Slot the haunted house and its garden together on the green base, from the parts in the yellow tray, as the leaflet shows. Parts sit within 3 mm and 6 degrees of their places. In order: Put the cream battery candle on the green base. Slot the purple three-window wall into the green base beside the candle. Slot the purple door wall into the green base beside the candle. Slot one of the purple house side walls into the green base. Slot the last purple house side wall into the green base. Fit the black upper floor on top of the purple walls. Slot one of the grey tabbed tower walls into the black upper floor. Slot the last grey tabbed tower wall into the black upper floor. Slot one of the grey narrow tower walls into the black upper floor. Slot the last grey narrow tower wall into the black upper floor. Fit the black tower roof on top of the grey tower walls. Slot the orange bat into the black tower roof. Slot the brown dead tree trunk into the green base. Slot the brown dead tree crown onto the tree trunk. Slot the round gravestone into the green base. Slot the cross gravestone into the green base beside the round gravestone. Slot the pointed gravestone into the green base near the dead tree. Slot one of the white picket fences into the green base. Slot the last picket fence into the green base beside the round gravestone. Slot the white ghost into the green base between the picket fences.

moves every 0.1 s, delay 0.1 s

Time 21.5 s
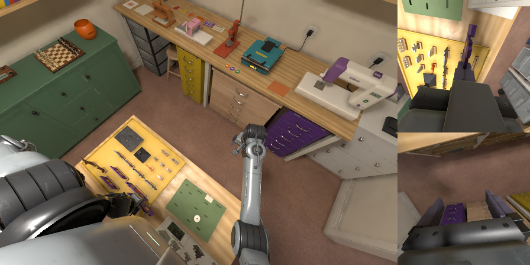C566 R552691309500600500422500563094e535639220 L424711243499600500438500421005e358607277 E539566

L551509487
L549509484500499500500
L548509482500499500500
L547509479500499500500
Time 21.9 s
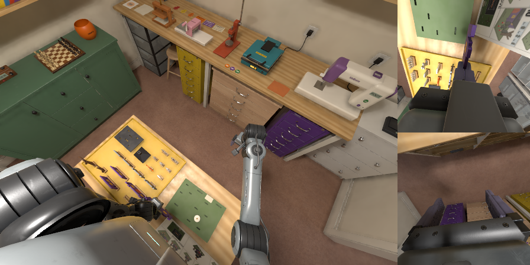C566 R552691309500600500422500563094e535639220 L449715236500600500440500420005e375633267 E539566

L546509477500499500500
L544510475500499500500
L543511473
L541516473499499500500
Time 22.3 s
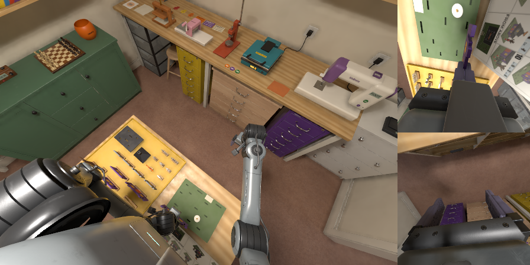C566 R558690308500600500422500563094e541638219 L475719224500600501442501419005e404646262 E539566

L539522475
L532530478500499500500
L525535484
L515533490
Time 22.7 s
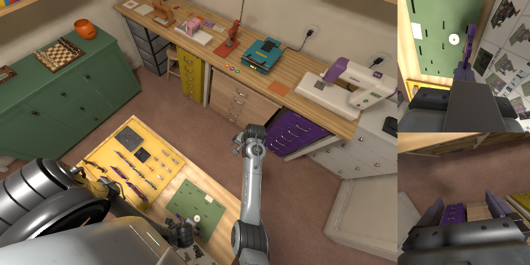C566 R552691309500600500422500563094e535639220 L484729216499600500442500418005e408651252 E539566

L506527495
L502517499
L500508500
hold
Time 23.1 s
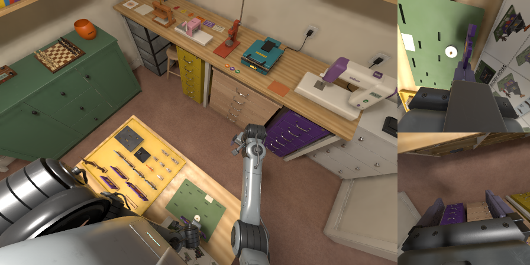C566 R552691309500600500422500563094e535639220 L488741213500600500443500418005e412652242 E539566

hold
L500500501
hold
hold
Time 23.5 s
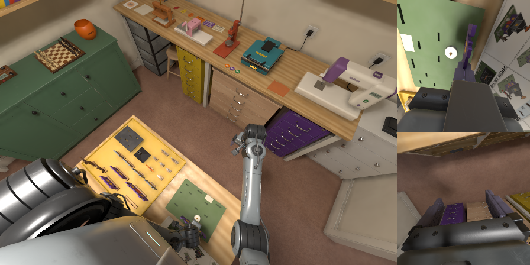C566 R552691309500600500422500563094e535639220 L488742213500600500443500418005e412652242 E539566

L500502500
L500503500
L500504500
L500504500
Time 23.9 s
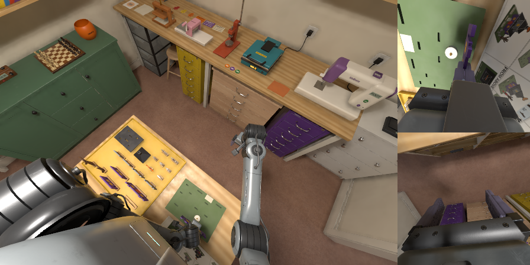C566 R552691309500600500422500563094e535639220 L488743214500600500443500418005e412652241 E539566

L500504500
L500504500
L500504500
L500505500
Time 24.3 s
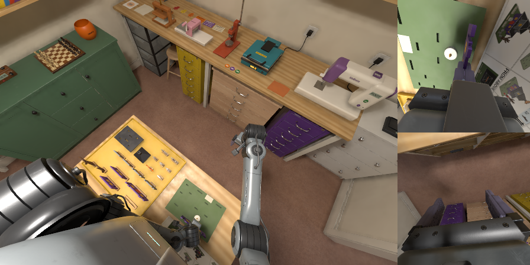C566 R552691309500600500422500563094e535639220 L488745213500600500442500418005e413652240 E539566

L500505500
L500504500
hold
hold
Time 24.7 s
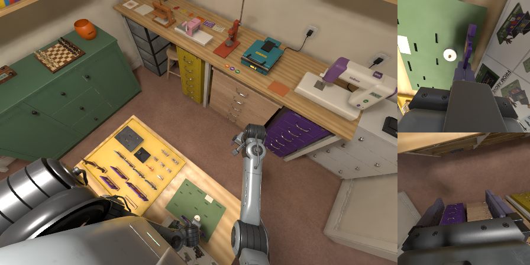C566 R552691309500600500422500563094e535639220 L488746213500600500443500418005e413652239 E539566

L500501500500500500513
hold
hold
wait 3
L500497500
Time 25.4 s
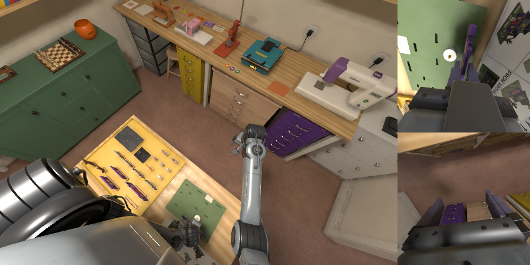C566 R552691309500600500422500563094e535639220 L488747213500600500442500418018e413652239 E539566

L500486500
L499474501500500500510
L489467506
L477468512
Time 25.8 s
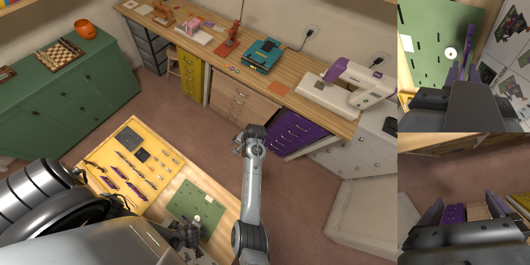C566 R552691309500600500422500563094e535639220 L488739214500600500443500418028e410652245 E539566

L465477519
L457486522500501501500
L453493523
L453496524500501500500
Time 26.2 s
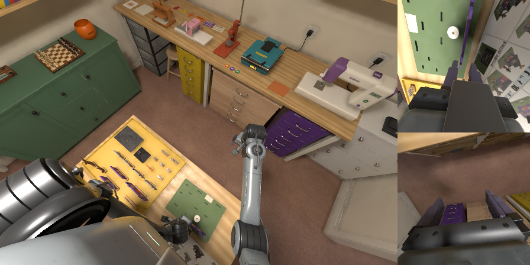C566 R558690308500600500422500563094e540639219 L480729219500600500442500418028e404647252 E539566

L453498524
L453498524500502500500
L453499524
L453499525
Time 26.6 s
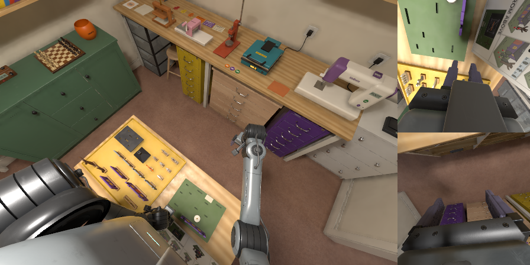C566 R552691309500600500422500563094e535639220 L454729231500600500441500420028e378636258 E539566

L454499524500501500500
L454499524500502500500
L454500524
L454500524500501500500
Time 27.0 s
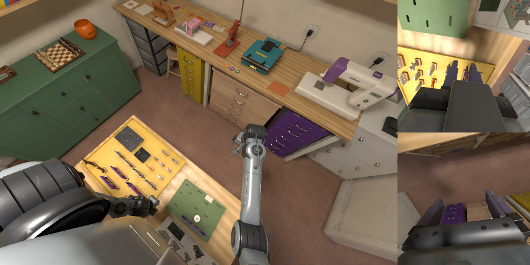C566 R552691309500600500422500563094e535639220 L433728242500600500439500421028e363620263 E539566

L454501524500501500500
L454503524500501500500
L456507523
L460510521500501500500
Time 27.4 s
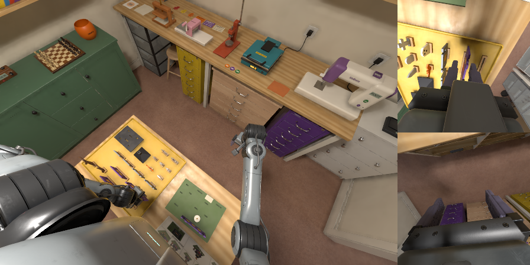C566 R558690308500600500422500563094e541639219 L419728251500600500438500422028e362605272 E539566

L471513515
L483514509
L493510503
hold
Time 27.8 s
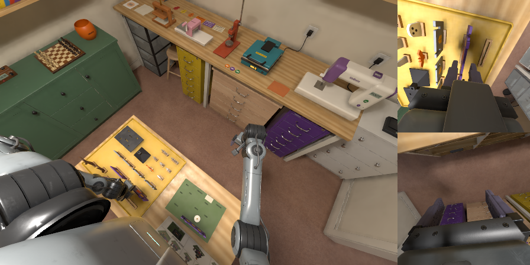C566 R558690308500600500422500563094e541639219 L405733258500600500437500422028e362601276 E539566

hold
hold
L501513500
L501526500
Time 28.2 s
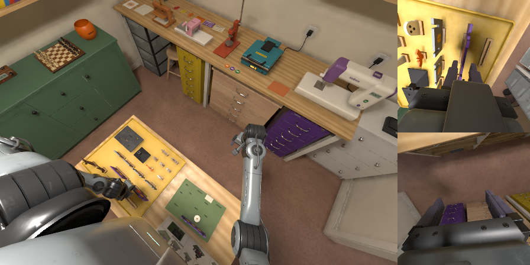C566 R558690308500600500422500563094e541639219 L405735258500600500437500422028e362601276 E539566

L501527499
L500522500
L499513501
hold
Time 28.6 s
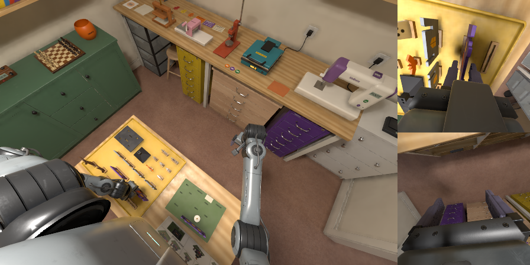C566 R552691309500600500422500563094e535639220 L399746260500600500437500422028e358611272 E539566

hold
L500499500500500500472
hold
hold
hold
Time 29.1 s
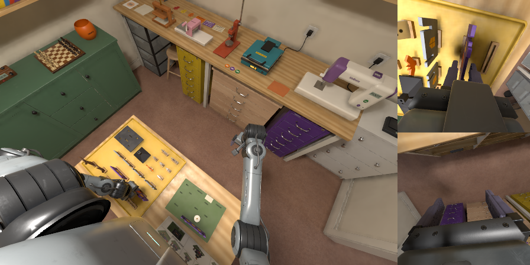C566 R552691309500600500422500563094e535639220 L399747260500600500437500422024e359611272 E539566

hold
hold
hold
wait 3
L500489500
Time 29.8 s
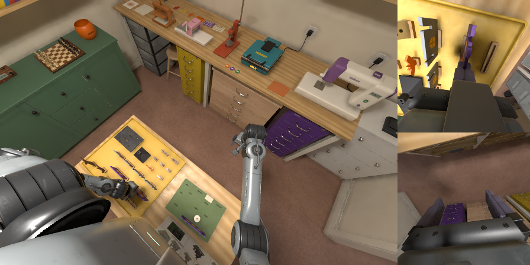C566 R552691309500600500422500563094e535639220 L399747260500600500437500422005e359611272 E539566

L501475500
L502462501
L507455500
L519456499
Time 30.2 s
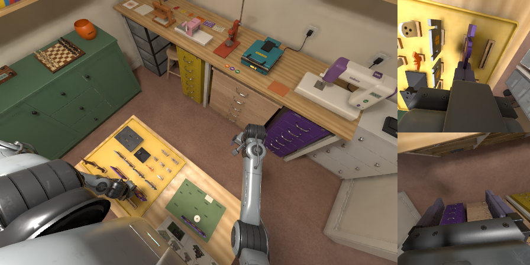C566 R552691309500600500422500563094e535639220 L400734260500600500437500422005e356600280 E539566

L533462499
L544473499500499500500
L550483500
L553491499500499500500
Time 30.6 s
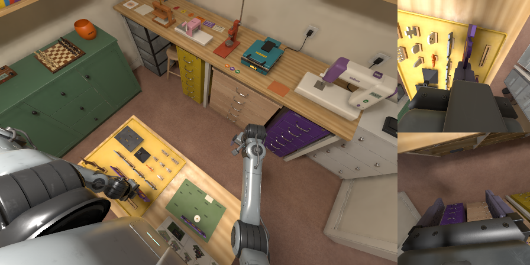C566 R558690308500600500422500563094e541639219 L418719258500600500438500422005e362597281 E539566

L554496499e511542474
L554498496500499500500
L553499493
L553499491500499500500
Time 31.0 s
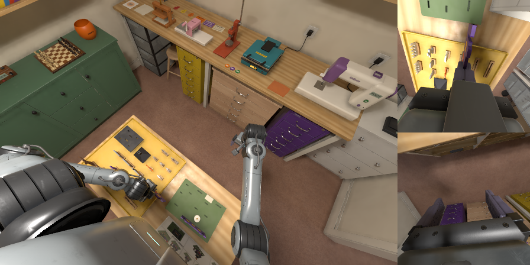C566 R552691309500600500422500563094e535639220 L439717258500600500439500421005e364620269 E539566

L552500488500498500500
L551500483
L550499480500499500500
L549499478500499499500
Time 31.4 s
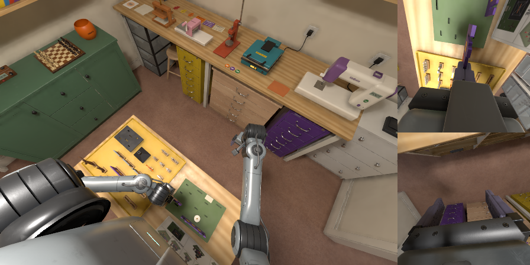C566 R552691309500600500422500563094e535639220 L462717252500600500440500420005e380638258 E539566

L548499476500499499500
L546502474500499500500
L545506472
L542515473499499500500
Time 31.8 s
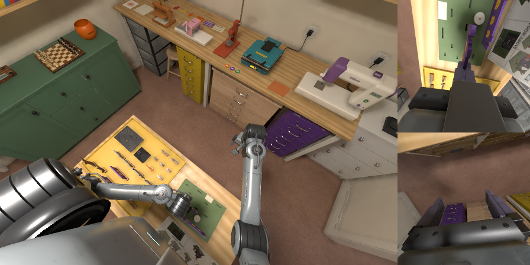C566 R552691309500600500422500563094e535639220 L483718241500600500441500419005e400649258 E539566

L537524476
L529534481
L521541486500500499500
L512538492
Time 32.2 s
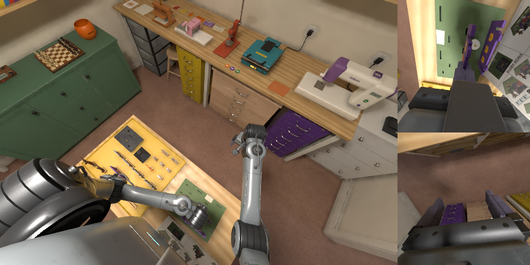C566 R552691309500600500422500563094e535639220 L498730231499600500442500419005e418653261 E539566

L505529497
L500518499
L499509500
hold
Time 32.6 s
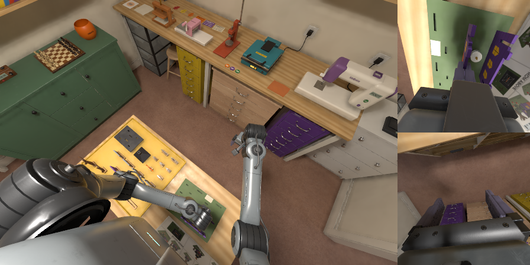C566 R552691309500600500422500563094e535639220 L500741229500600500442500418005e423653262 E539566

hold
hold
hold
L499501500
L498503501500499500500
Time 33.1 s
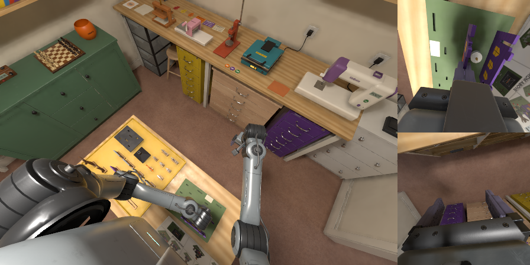C566 R552691309500600500422500563094e535639220 L500741230500600500442500418005e423653262 E539566

L498504501
L500504500
L501504500
L500504500
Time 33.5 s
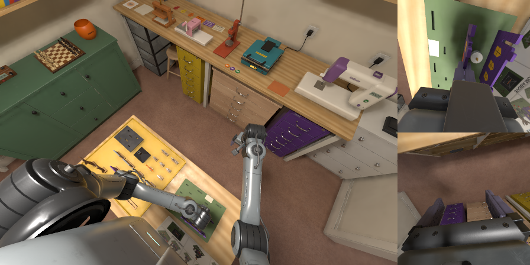C566 R552691309500600500422500563094e535639220 L500743230500600500443500418005e423653262 E539566

L499504500
L499505500
L500505500
L500504500
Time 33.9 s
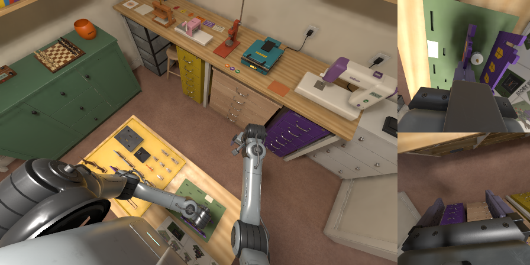C566 R552691309500600500422500563094e535639220 L500745230501600500443500418005e424653262 E539566

L499503500
hold
hold
L499501500500500500513
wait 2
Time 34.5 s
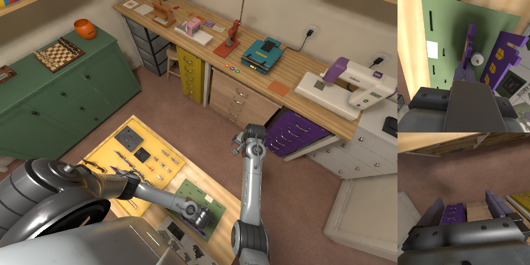C566 R552691309500600500422500563094e535639220 L500746230500600500443500418005e424653262 E539566

hold
hold
hold
L501492500
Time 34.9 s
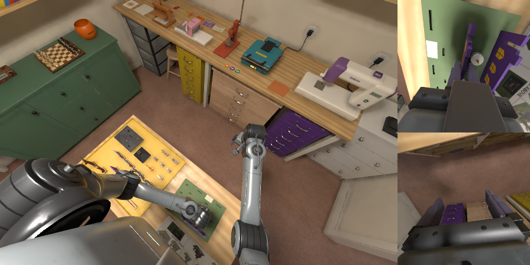C566 R552691309500600500422500563094e535639220 L499746230500600500443500418018e424653263 E539566

L501479500
L493470503500500500510
L481468508
L468474514
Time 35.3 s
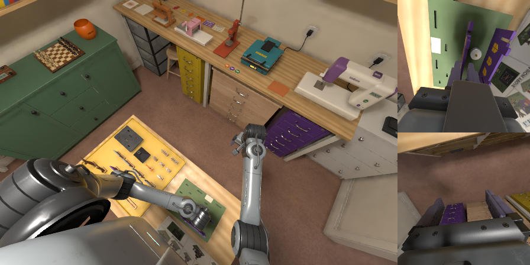C566 R553691309500600500422500563094e535639220 L497736231501600500443500418018e420653262 E539566

L458484518
L452493521500501501500
L451497521
L451499521500501500500
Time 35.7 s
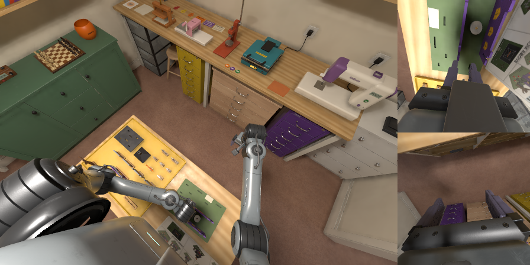C566 R552691309500600500422500563094e535639220 L476730240500600500442500419028e397646268 E539566

L451501521
L451502521
L452501521500501500500
L452501521
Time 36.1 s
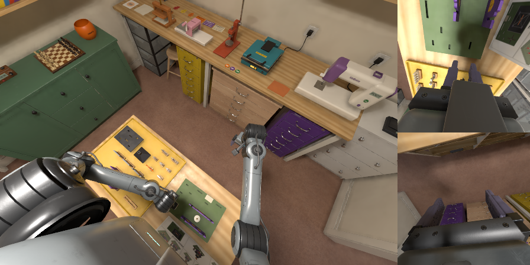C566 R552691309500600500422500563094e535639220 L455730249500600500441500419028e381633280 E539566

L451502521500501500500
L451502520
L451501520500501500500
L452501521
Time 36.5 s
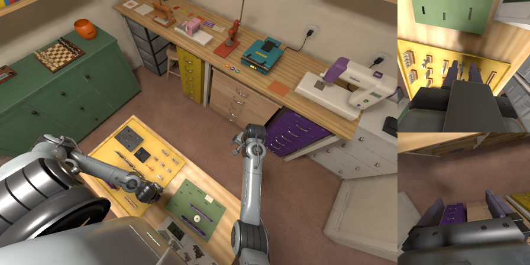C566 R552691309500600500422500563094e535639220 L433731258500600500440500420028e371618289 E539566

L452501521500501500500
L452501521
L451501521500501500500
L452501521
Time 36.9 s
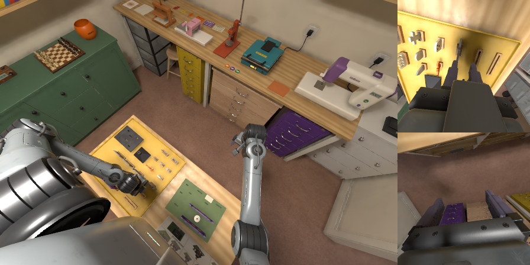C566 R552691309500600500422500563094e535639220 L412731268500600500439500421028e365603294 E539566

L452502521500501500500
L452502521
L451502520500501500500
L452502520
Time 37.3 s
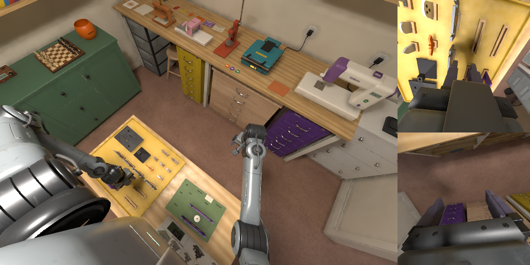C566 R552691309500600500422500563094e535639220 L393732276500600500438500421028e363595297 E539566

L452504520
L453507521
L455510519500501501500
L464513515
